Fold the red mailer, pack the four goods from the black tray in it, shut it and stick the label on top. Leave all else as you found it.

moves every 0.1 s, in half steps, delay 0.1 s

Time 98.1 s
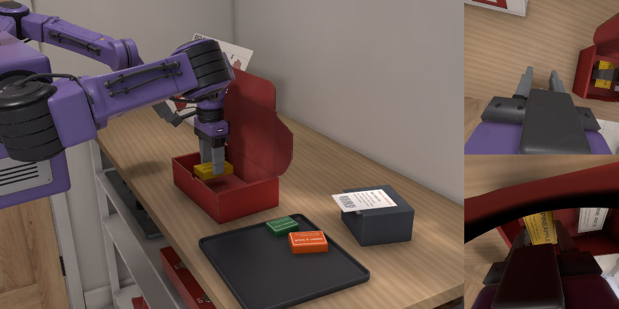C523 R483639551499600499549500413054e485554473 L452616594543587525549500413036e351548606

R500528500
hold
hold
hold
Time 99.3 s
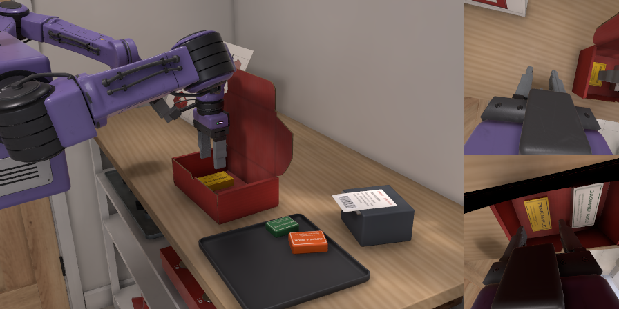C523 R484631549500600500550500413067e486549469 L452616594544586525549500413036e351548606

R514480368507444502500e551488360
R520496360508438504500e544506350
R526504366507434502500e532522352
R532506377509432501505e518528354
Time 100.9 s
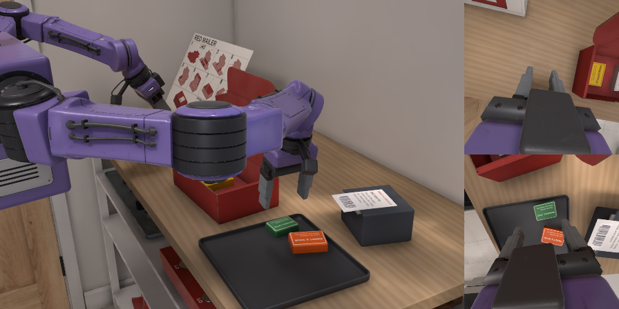C523 R524626486489598519589501545079e492559402 L452616594544586525549500413036e351548606

R502502499499498498500
hold
hold
hold
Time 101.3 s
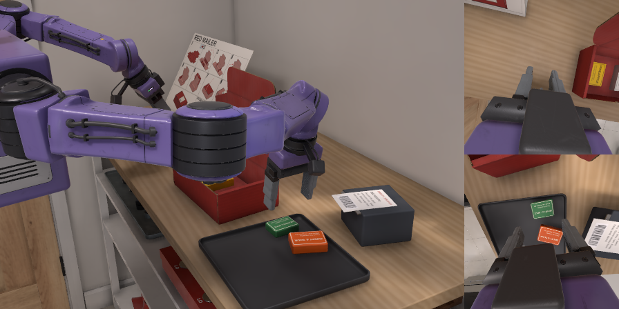C523 R525626486490598519588500547079e492560403 L452616594544586525549500413036e351547606

R497528510
R492558520500498500500
R488584525
R488590525
R491578518
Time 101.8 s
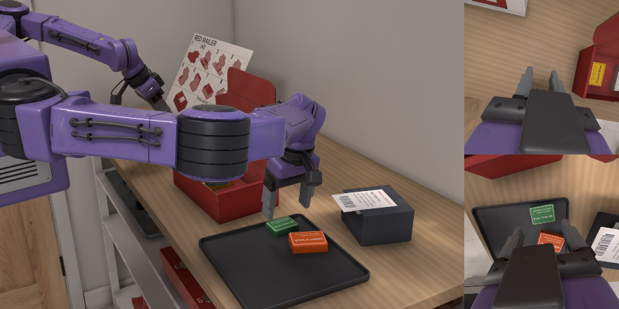C523 R524635489489598518588501548079e493562406 L452616594544586525549500413036e351547606

R494560513
R496532506
R497514503
hold
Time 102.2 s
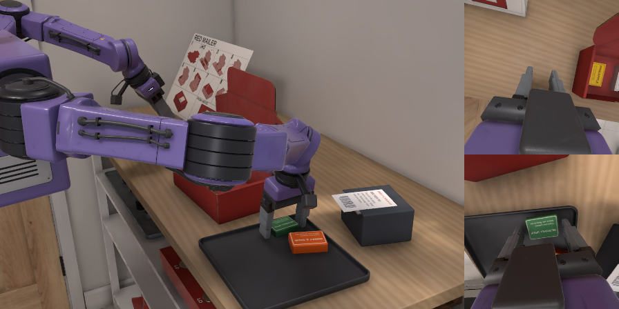C523 R522647492489598518588501548079e494565410 L452616594544586525549500413036e351547606

R500500500500500500497
hold
R500500500500500500497
hold
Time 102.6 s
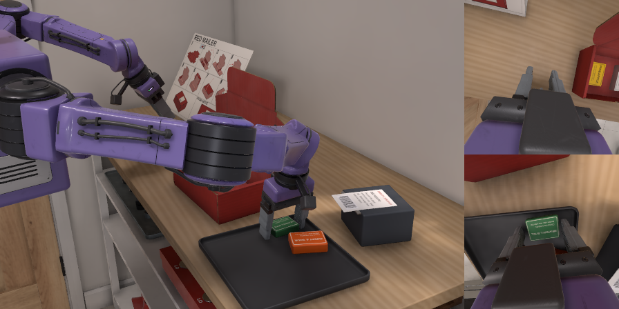C523 R522647492490598518588500547076e494565410 L452616594544586525549500413036e351547606

R500500500500500500497
hold
R500500500500500500497
hold
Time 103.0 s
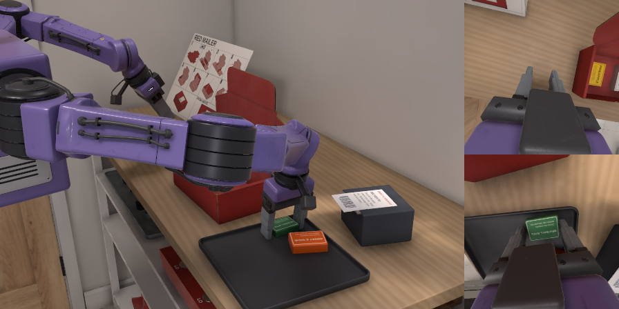C523 R522647492490598518588500547070e494565410 L452616594544586525549500413036e351547606

R500500500500500500497
hold
R500500500500500500497
hold
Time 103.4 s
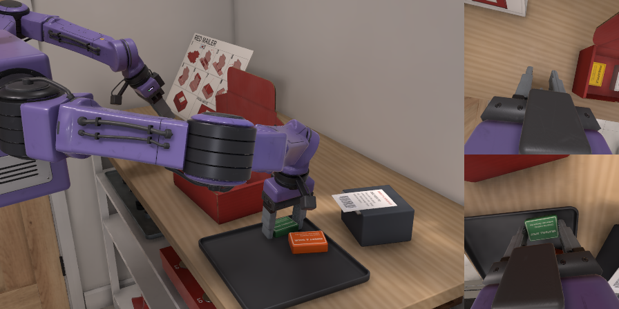C523 R522647492490598518588500547064e494565410 L452616594544586525549500413036e351547606

R500500500500500500497
hold
R500500500500500500497
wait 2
R500468500e500494494
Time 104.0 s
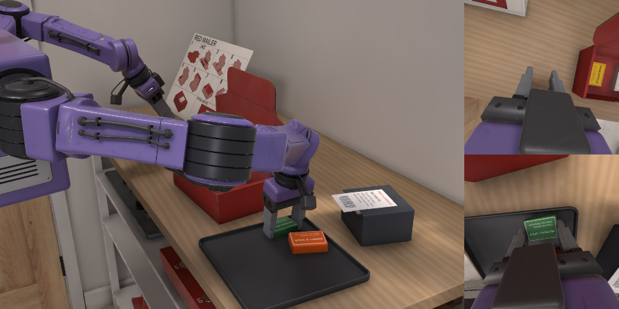C523 R522647492490598518588500547059e494565410 L452616594544586525549500413036e351547606

R491434499e497480484
R457412498e489474468
R416414501
R382430515501498502500
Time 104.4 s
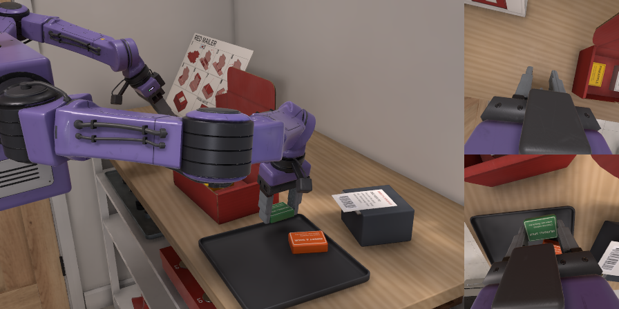C523 R518636492490598519588500547059e493563407 L452616594544587525549500413036e350548606

R373440537
R393446577e516474547
R426448612498498501500e529476596
R469456638
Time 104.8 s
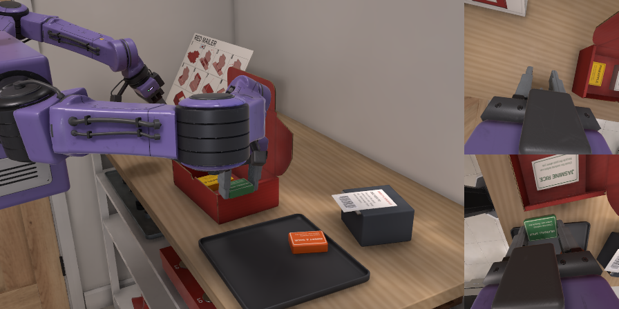C523 R498625500490598519588500548059e493557406 L452615594544586525549500413036e351548606

R498472642
R512522614
R511572575e505538583
R507602533502498499500e502554544
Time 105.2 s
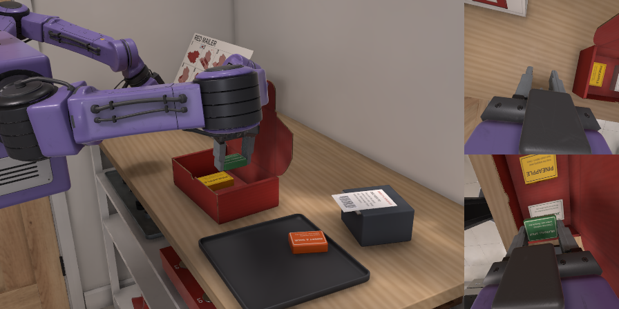C523 R497623524489598517587501549059e497554429 L452616594544587525549500413036e351548606

R504600511e501554521 Le496504501
R503578501
R499556498502500499509
R499532498
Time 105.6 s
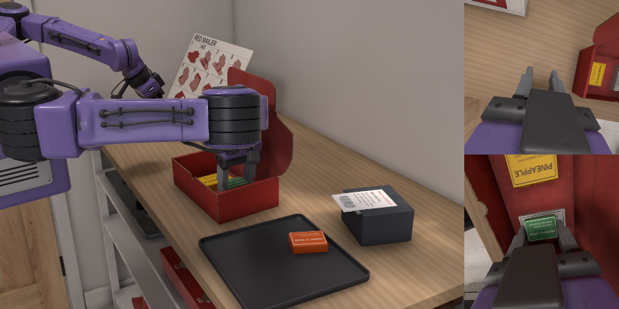C523 R497639527489598518587501549064e498563436 L452616594543587525549500413036e351548606

hold
hold
hold
R502472499
R501440496
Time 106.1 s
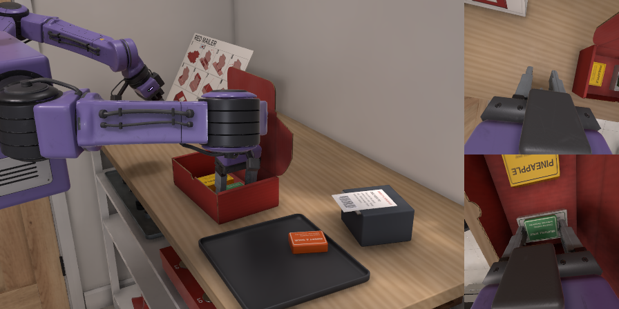C523 R497642526489598518587500549068e497565436 L452616594544586525549500413036e351548606

R501404478500494500500e502460468
R496396453500484500500e500460443
R499424411500470500500e495474413
R505466378500454500503e488492392
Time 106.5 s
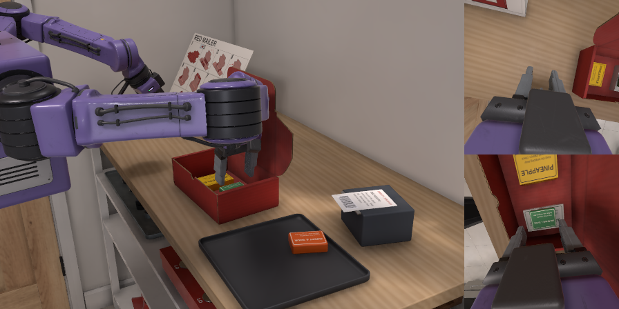C523 R497628523489598518585500552068e498559431 L452616594544586525549500413036e351548606

R518498361499442503500e481512384
R534506364499432503500e476520394
R553508378498428501500
R574508394498428501500
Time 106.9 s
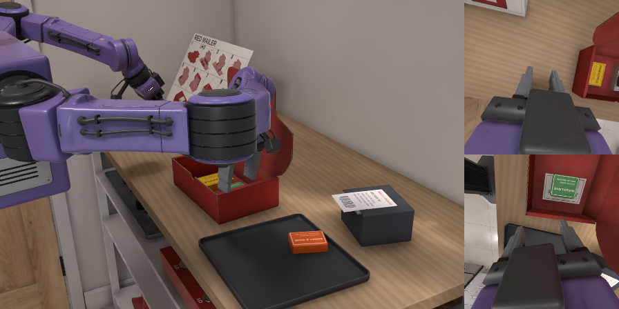C523 R500624500484598514564500577071e495559411 L452615594544586525549500413036e351548606

R595508413498428501500
R612508426498432501500
R623508441500438500500e508510525
R624508455500448500500e514512542
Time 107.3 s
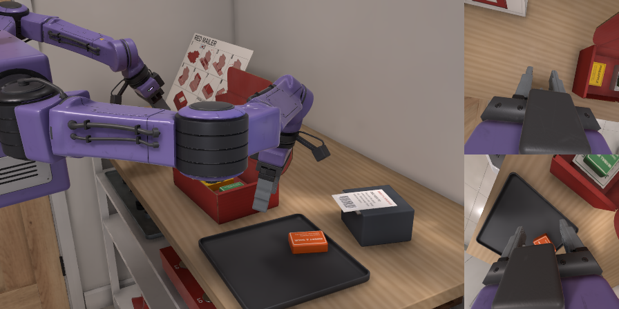C523 R515625483479598505524500597071e493560405 L452616594544586525549500413036e351548606

R608506469500460500500e513514544
R584502480499472498500
R549502489499484498500
hold
